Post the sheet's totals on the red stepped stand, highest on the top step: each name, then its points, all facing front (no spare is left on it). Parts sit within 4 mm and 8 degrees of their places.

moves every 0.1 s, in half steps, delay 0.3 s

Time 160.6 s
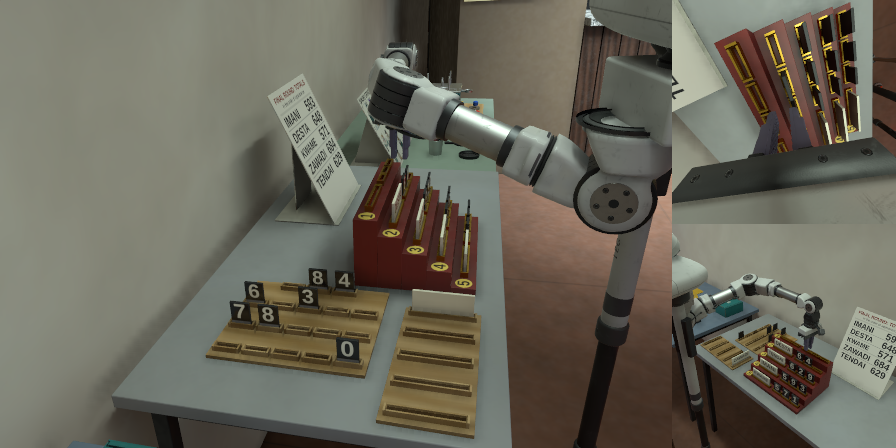C525 R530610575500600500589500455026e523554485

R443518436498540501500
R445522435500540500500
R445524435500540500500
R446526434500540500500
R447526436500540500500
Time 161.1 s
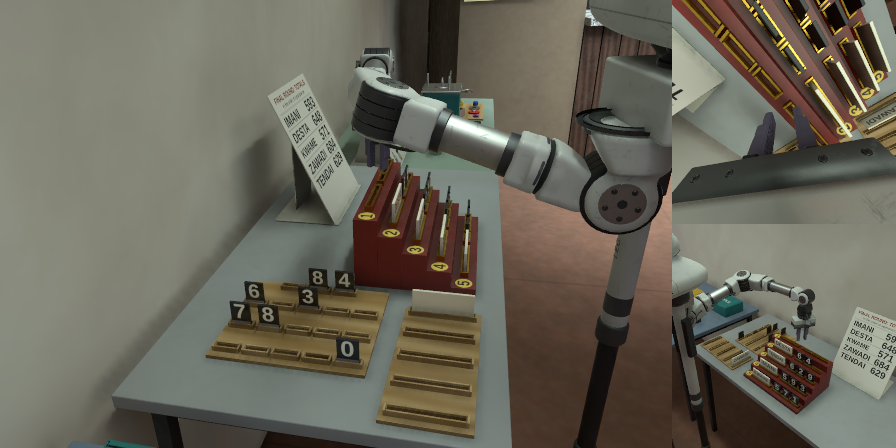C525 R517613560500600500571500429026e515556469

R449526435500542500500
R450526436497542499500
R452528435497540499500
R454528434500540500500
R456528435500540500500
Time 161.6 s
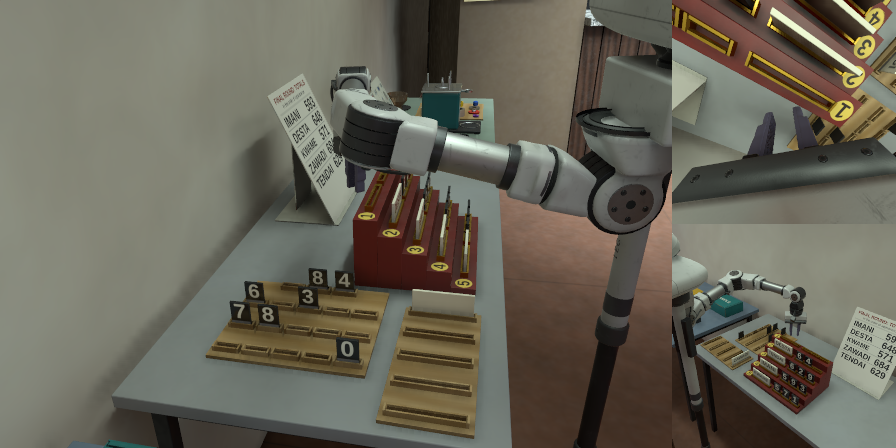C525 R504619544500600500541500409026e511561453

R457528437500542500500
R458532439498542501500
R458538439500540500500
R460548438500540500500
R462558441500540500500
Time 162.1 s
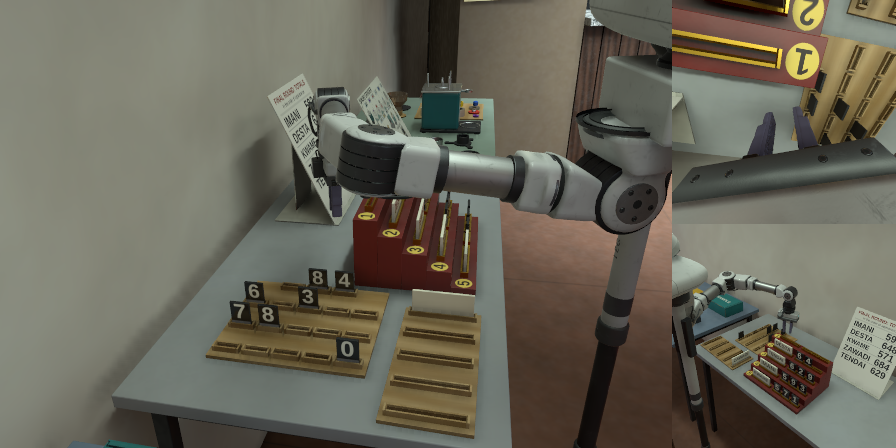C525 R493626528500600500507500400026e509566438

R471568452500532500500
R480568468500524500500
R488556484
R496540493
R499524498498500501500
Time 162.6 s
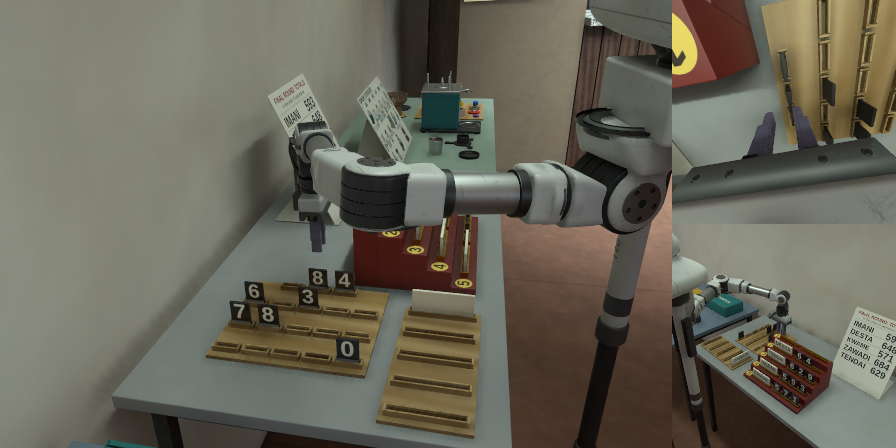C525 R485641515500600501477501403026e510574428

R500514500
R501506502
hold
hold
hold
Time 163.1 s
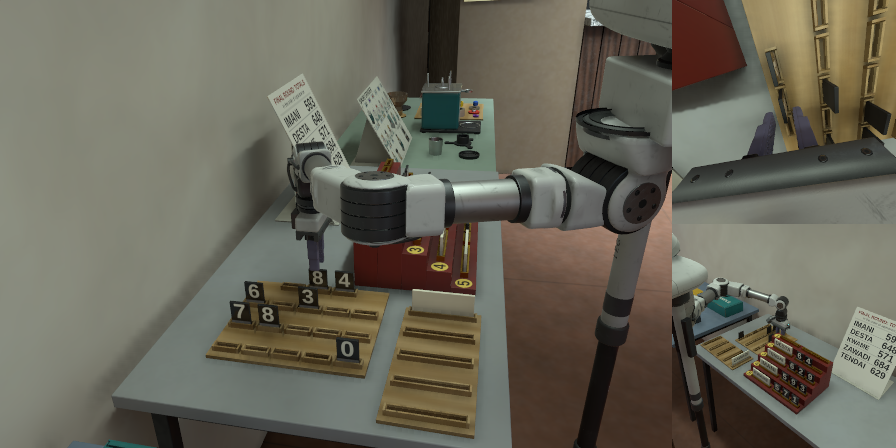C525 R484648514500600500475500403026e509577428

R500512500
R501524502500500500489
R501532502
R501528502
R500522500
R500512500
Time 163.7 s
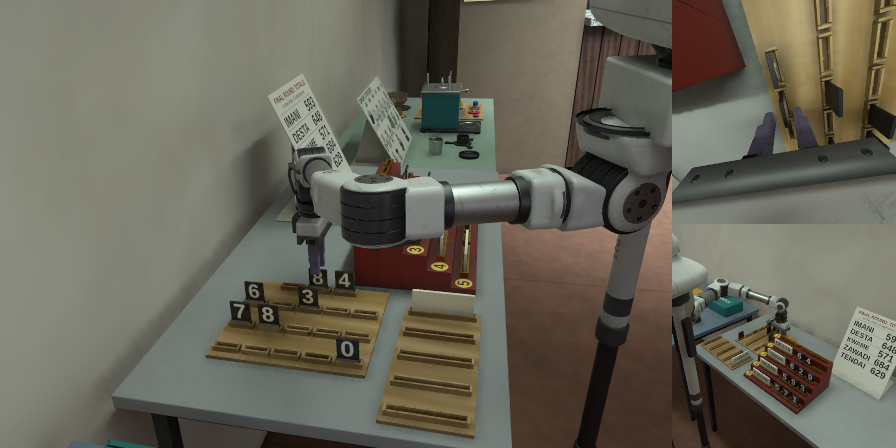C525 R484651515500600500475500403026e509579428

R499506498
hold
R500500500500500500485
hold
hold
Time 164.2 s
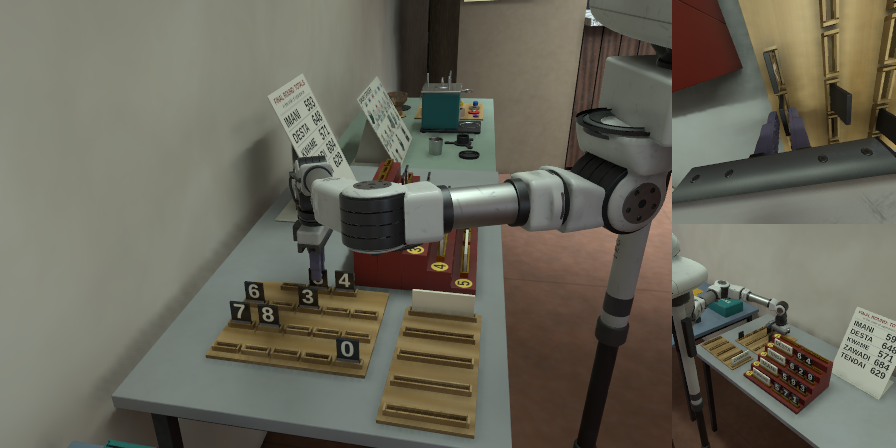C525 R484654515500600500475500403015e509581428

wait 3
R500476500
R501450502
R506420515500492500500
R516406532500484500500
R525402557500474500500
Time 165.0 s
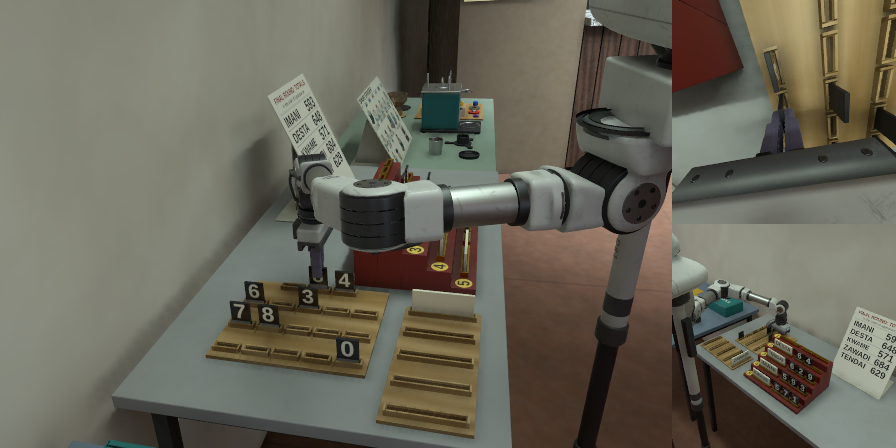C525 R484648515500600500476500403005e509578428

R533408571500468500500
R539418581500462500500
R544426586500460500500
R548436588500458500500
R549444587502458499500
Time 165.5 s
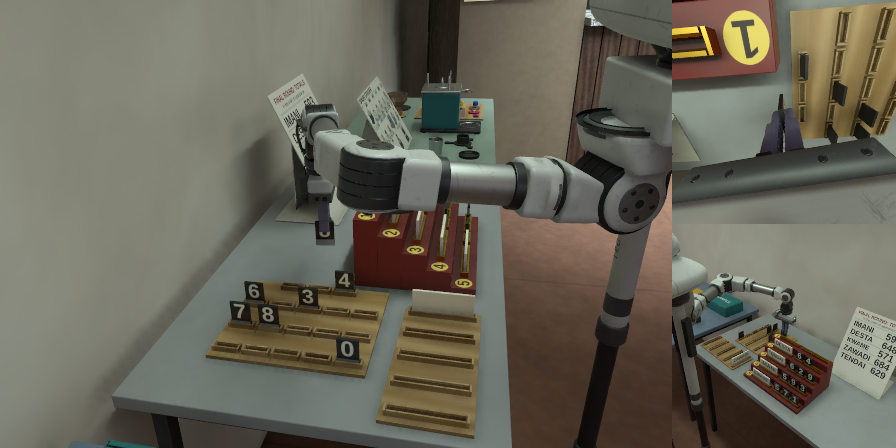C525 R492625531500600500502500400005e509566439

R551450586502458499500
R551454586500458500500
R554458587500458500500
R554464587501458502500
R555468584501458502500
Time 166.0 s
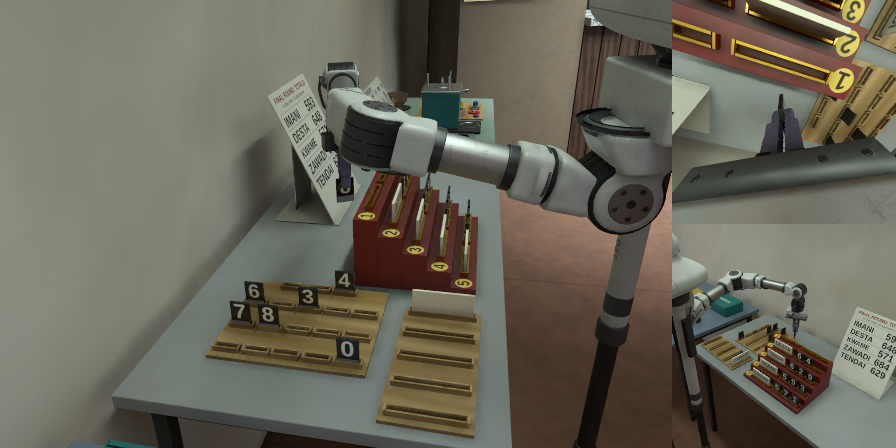C525 R505612552500600499537499407005e512559460

R555470584500458500500
R557474585500458500500
R559478584502458499500
R561482583503458501500
R560488581501458502500
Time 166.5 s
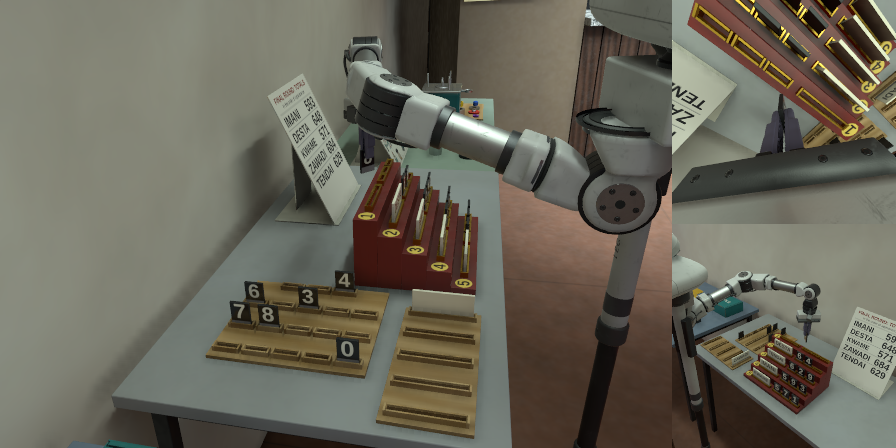C525 R517605571500600499565499424005e520554481

R561496580501458502500
R563506575500458500500
R561522562500460500500
R557538548500462500500
R544556525503468501500
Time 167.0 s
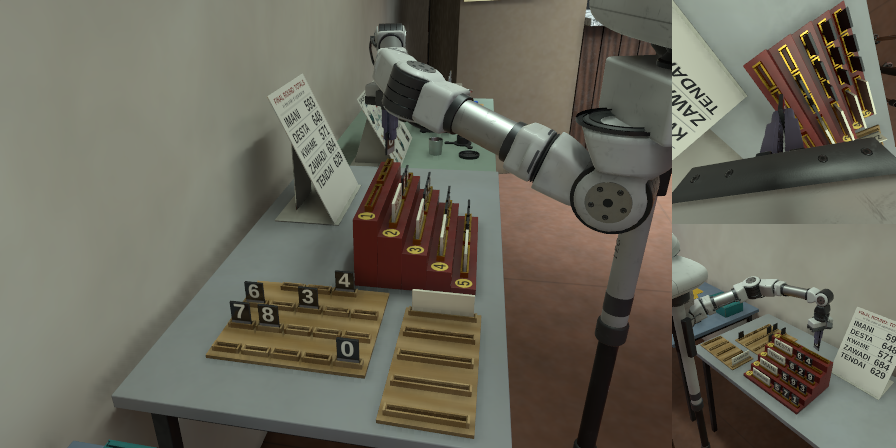C525 R533602592500600500588500453005e534554501

R531564506503476501500
R513556495500486500500
R503540498
R500524500
R500516500
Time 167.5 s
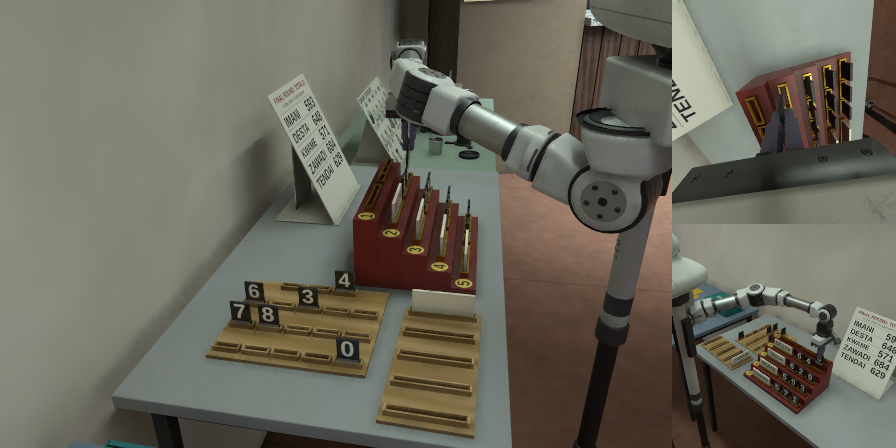C525 R543616597500600500597500477005e537559507

hold
R500502500
hold
hold
hold
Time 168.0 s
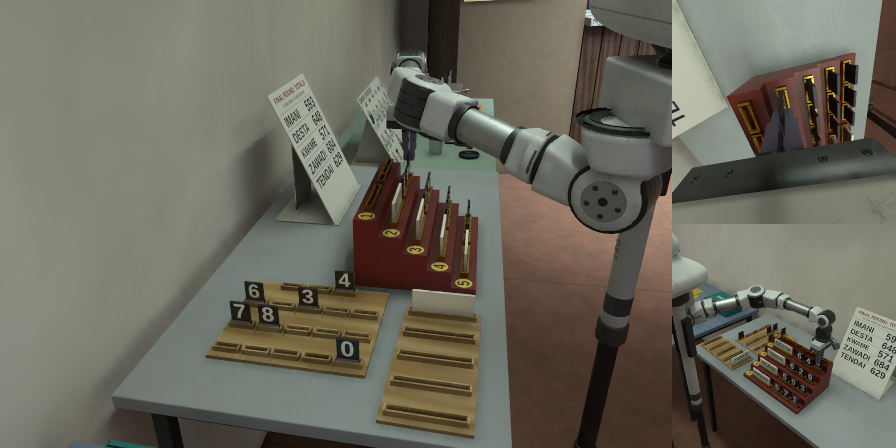C525 R543619597500600500597500476005e536561507

R500508500
R500516500
R500524500
R501522502
R501520502
R500514500500502500512
hold
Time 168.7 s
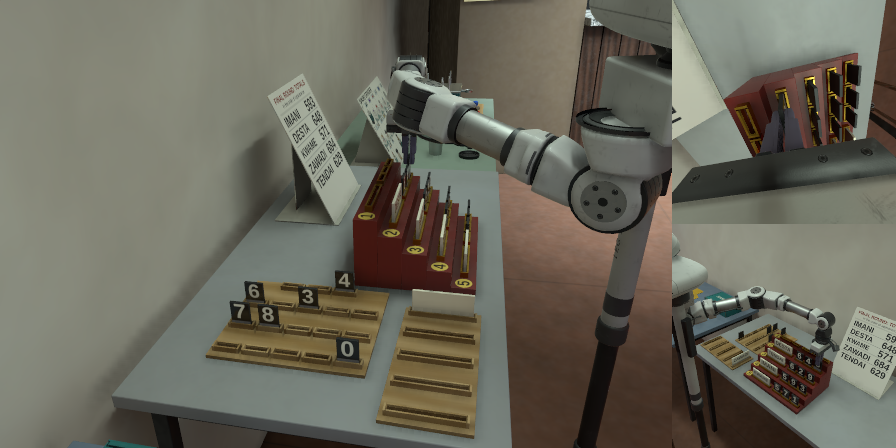C525 R543623597500600500597500476005e536563507

hold
hold
hold
hold
hold
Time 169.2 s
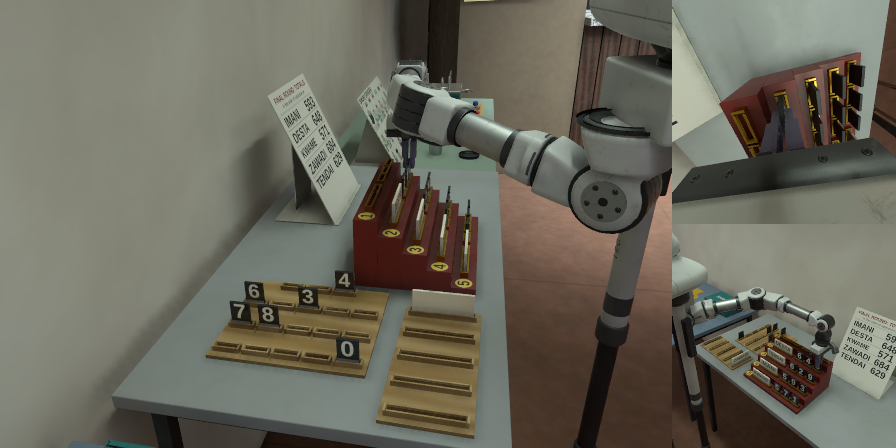C525 R543624597500600500597500476017e536564507

hold
hold
R500478500
R501454497500498500500
R501432477500490500500
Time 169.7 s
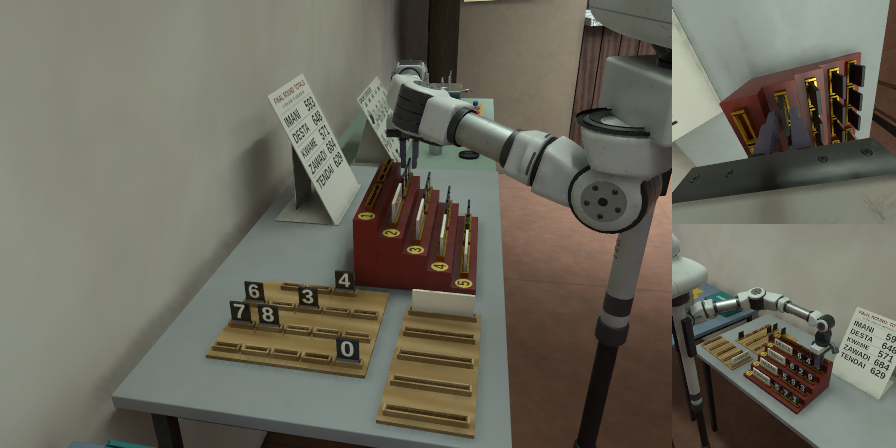C525 R543624597500600500597500476017e536564507

R500430452498480501509
R498442423497470502500
R500462406496464500500
R501486396495460498500
R500504394495460498500
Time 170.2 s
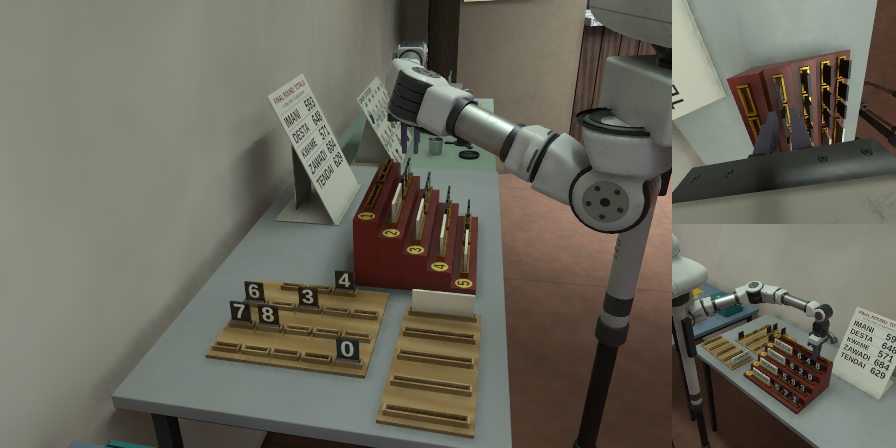C525 R543610589499600499599501487022e532555500

R502516393495460498500e452496412
R500522394495458498500e452514412
R500526394495458498500
R500528394495458498500
R503526395494460497500e474498409
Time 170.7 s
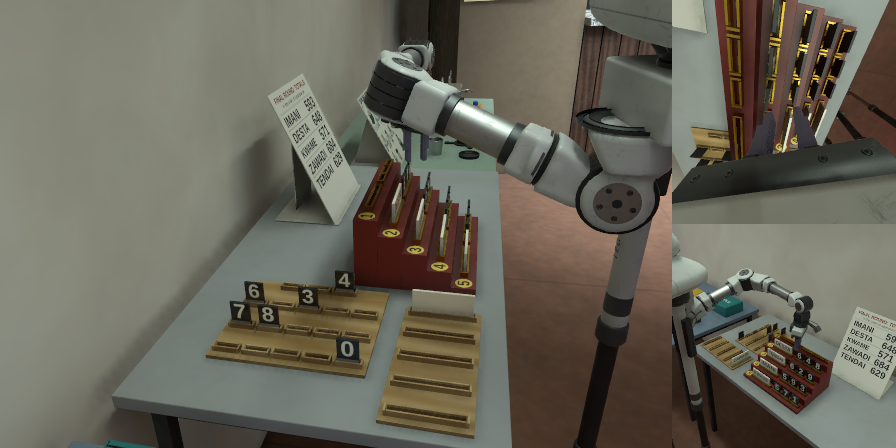C525 R543611563501600495598500522026e520551478

R501528396495460496500e470528411
R502530398495460496500e473532407
R503530400496458498500e483518406
R504526401496458498500
R504526401495460496500
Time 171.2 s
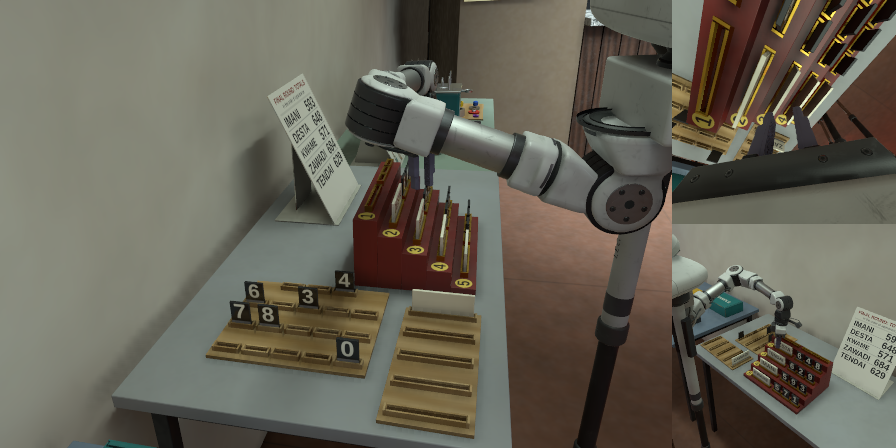C525 R543618537505600492584500554026e512554455

R504528401495460496500
R504530401495460496500
R507532402498460497500
R507538402498460497500
R508550404497460495500
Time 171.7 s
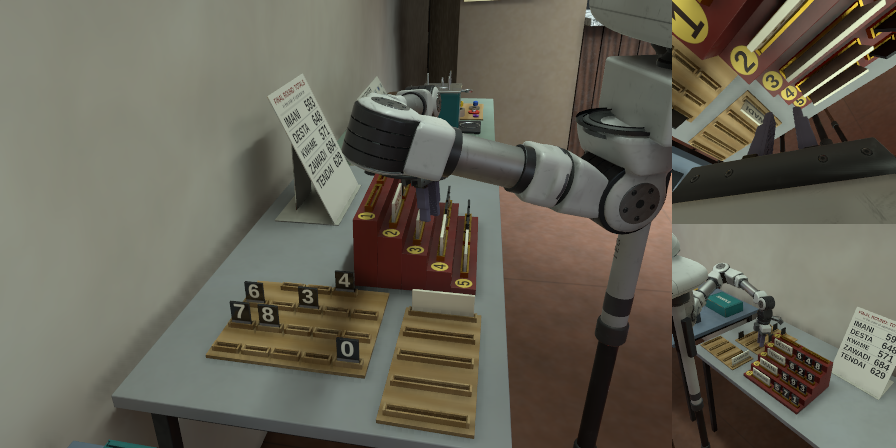C525 R544625510511599492557500582026e513554430

R506560409497462495500
R506566430498470497500
R504566454499480498500e512534456
R502556478
R501542493
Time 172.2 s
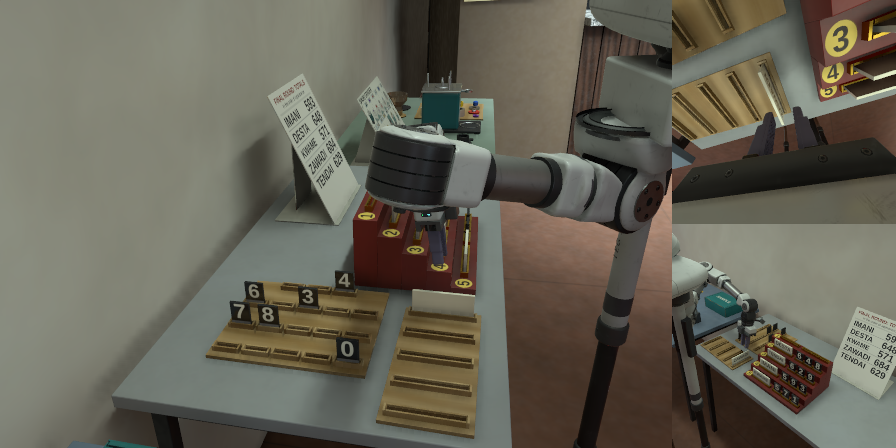C525 R545638490516599495530500595026e520557406

R499524498500500500500
R500514500
hold
hold
hold
